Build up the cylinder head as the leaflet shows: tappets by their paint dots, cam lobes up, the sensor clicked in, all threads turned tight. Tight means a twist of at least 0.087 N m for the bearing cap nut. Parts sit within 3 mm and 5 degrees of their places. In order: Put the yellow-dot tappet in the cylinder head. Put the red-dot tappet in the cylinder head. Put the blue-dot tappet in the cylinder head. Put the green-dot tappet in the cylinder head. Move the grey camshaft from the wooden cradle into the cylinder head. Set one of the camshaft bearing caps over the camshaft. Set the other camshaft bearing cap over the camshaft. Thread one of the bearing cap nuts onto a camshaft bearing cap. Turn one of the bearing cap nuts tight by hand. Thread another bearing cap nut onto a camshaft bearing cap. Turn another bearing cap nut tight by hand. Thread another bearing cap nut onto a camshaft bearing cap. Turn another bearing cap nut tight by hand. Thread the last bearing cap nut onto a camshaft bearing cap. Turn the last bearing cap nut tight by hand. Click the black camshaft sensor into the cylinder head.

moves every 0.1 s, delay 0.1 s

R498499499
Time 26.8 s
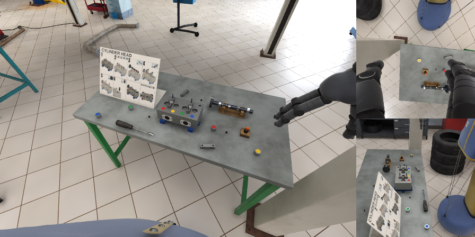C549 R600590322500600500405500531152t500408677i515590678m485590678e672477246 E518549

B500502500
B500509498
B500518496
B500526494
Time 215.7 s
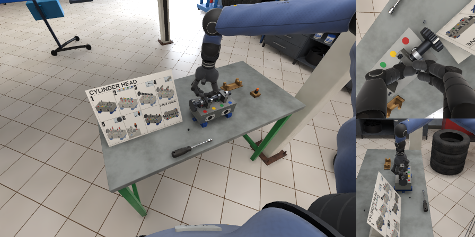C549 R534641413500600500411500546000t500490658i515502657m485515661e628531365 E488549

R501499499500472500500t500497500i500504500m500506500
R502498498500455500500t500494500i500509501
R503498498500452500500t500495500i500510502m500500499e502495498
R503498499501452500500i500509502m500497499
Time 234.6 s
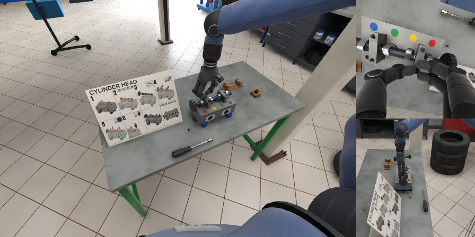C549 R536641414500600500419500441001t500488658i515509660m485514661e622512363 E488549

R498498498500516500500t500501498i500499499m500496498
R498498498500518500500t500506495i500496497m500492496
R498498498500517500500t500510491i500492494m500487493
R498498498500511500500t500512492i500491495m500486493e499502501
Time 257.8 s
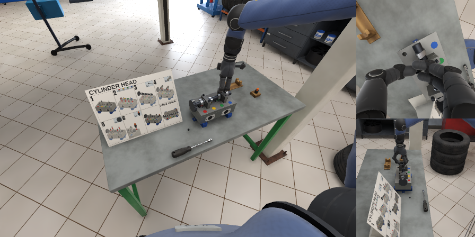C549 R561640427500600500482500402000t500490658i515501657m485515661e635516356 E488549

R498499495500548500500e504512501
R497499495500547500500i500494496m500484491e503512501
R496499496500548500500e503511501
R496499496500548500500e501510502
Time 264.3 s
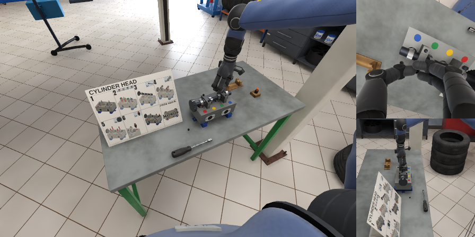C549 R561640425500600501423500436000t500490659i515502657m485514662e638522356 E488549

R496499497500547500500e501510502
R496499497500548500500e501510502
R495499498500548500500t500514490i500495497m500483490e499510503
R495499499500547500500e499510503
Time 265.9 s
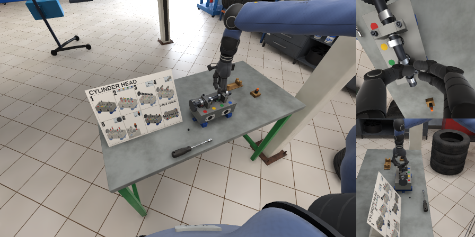C549 R557641425500600500484500599002t500487659i515505657m485517662e638532358 E488549

R502498495500452500500i500508503m500498499e501495498
R502498497500452500500m500498499e501494498
R503499498500451500500
R503498499500451500500
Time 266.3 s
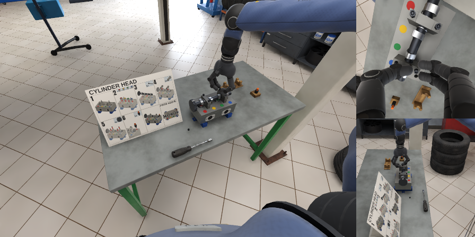C549 R558640424500600500423500564011t500483659i515515660m485517661e638528357 E488549

R503498499500453500500i500501500e500495499
R503498499500452500500
R502498499501452500500
R502499500501452500500e499493499
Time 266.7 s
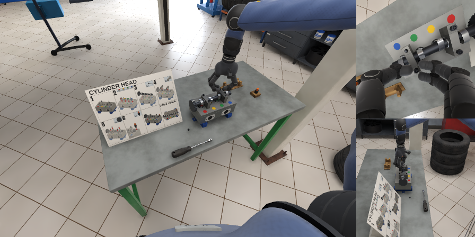C549 R559640424500600500400500497011t500482659i515516660m485517660e639526356 E488549

R502498501500453499500
R501498502500452499500
R501499502500452500500e496493501
R501498502500453500500
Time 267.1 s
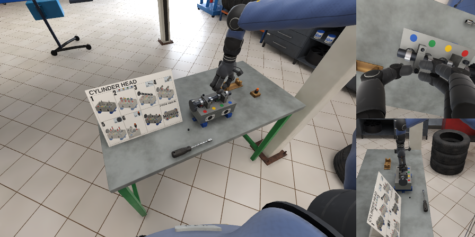C549 R560640425500600500427500432011t500482659i515516660m485517660e638523356 E488549

R500497502501453500500
R499498502501452500500e495494502
R499499502500452500500
R498498502500452500500
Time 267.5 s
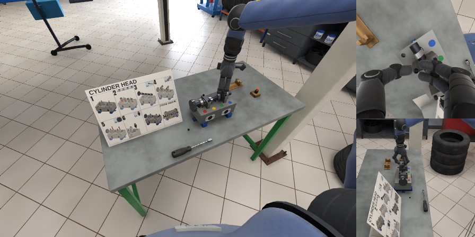C549 R561640427500600500490500401011t500482659i515516660m485517660e636518356 E488549

R498499502500452500500e492492503
R497498502501452500500
R496497501501451500500e490489503
R496498500500451500500e490490503
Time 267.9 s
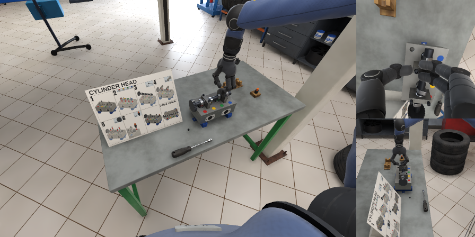C549 R560640428500600500557500418011t500482659i515516660m485517660e633514357 E488549

R496498500500466500500
R498499499500485500500
hold
hold
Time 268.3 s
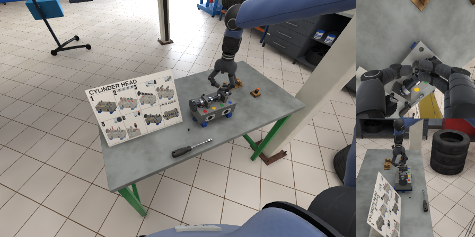C549 R559640429500600500590500456011t500482659i515516660m485517660e630510358 E488549

hold
R500498499501507500500t500502500i500498500m500498500e504510501
R500499499501513499500t500505500i500495500m500495500e509519501
R501499498500511500500t500505500m500495500
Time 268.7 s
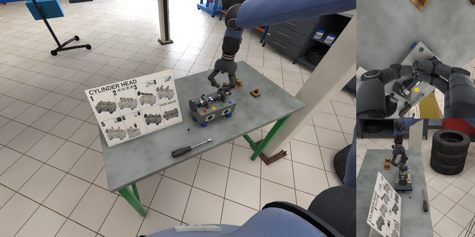C549 R559640429500600500588500453011t500483659i515516660m485516660e631512357 E488549

R500499499500507500500t500505500i500495500m500495500
R499498499500505500500t500504500i500495500m500500499
R498498499500507500500t500504500i500495500
R500499498500523500500t500501498i500499499m500496498
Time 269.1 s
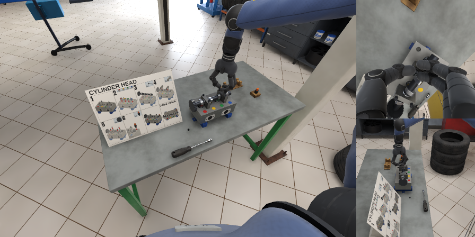C549 R560641429500600500581500442001t500488659i515510660m485513661e633515357 E488549

R502499497500539500500t500505495i500496497m500491496
R502498496500546500500t500510492i500493495m500486494e505512500
R502498496500546499500t500512492i500492495m500485493e504510500
R501498496500545499500i500493496m500485492e502505500
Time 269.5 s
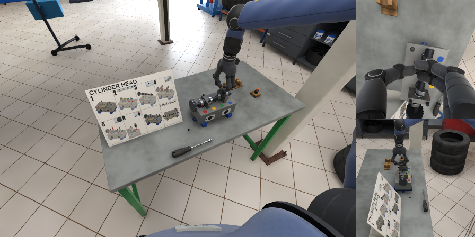C549 R561641428500600500545500410000t500489658i515505658m485514661e635519357 E488549

R500499496500546500500t500513492m500484492e503504499
R500499495500547500500i500496498m500483492e504506499
R499499495500548500500e504510500
R499499495500548500500t500513491i500495498e504511500
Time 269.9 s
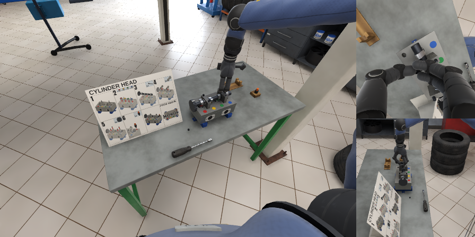C549 R561640427500600500486500401000t500490658i515502656m485515661e637521356 E488549

R498499496500549500500e504511500
R497499496500548500500e502511501
R497499496500548500500m500482491e502510501
R496499497500548500500e501511502
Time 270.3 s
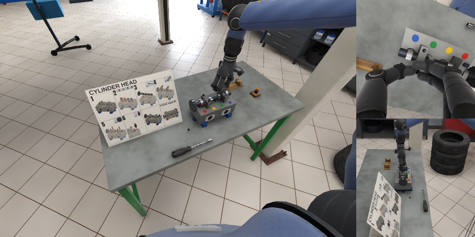C549 R561640425500600500419500442000t500490659i515502657m485515662e639524356 E488549

R496499498500548500500e499510503
R496499498500548500500e500509502
R496499499500549500500e500509502
R496499500500549500500e500509502
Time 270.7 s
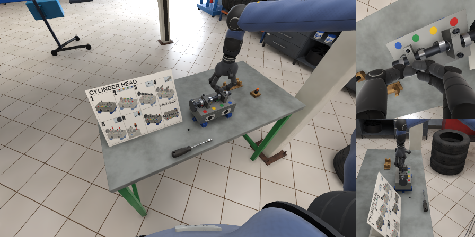C549 R559640424500600500400500510000t500490659i515502657m485514662e639528356 E488549

R496499500500548500500e498508503
R496499501500548500500e498508503
R497499502500548500500e497510504
R497499502500548500500
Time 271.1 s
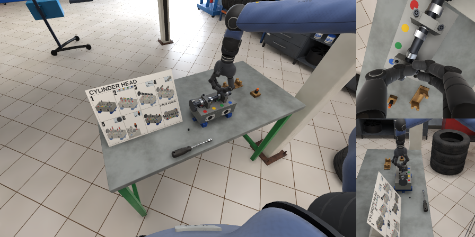C549 R558640424500600501432500573000t500490659i515502657m485514662e639530357 E488549

R498500502500548500500t500509494i500497498m500488494e498508503
R499500503500548500500t500502499i500499500m500497499
R499500503500546500500t500499500i500501500m500501500
R500500500500516500500t500497500i500503500m500503500
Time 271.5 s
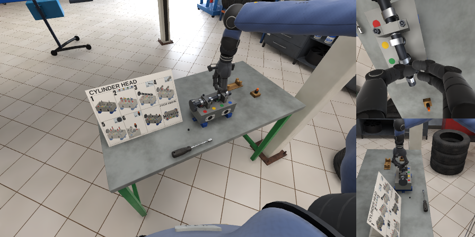C549 R557640426500600500497500600000t500489659i515502657m485514662e638533358 E488549

R500499497500478500500t500496500i500504500m500505500e501498499
R500498495500457500500t500494500i500508501m500506500
R500497495500453500500i500510502m500502499e503494497
R501498495500452500500i500509502m500499499e503494497
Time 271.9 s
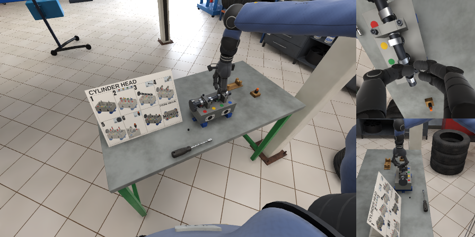C549 R557641425500600500483500599004t500485659i515506657m485518662e638533358 E488549

R502498497500452500500i500506502m500497499e502496498
R503499497500451500500i500504501
R503499498500452500500e501494498
R502498498500452500500m500499499
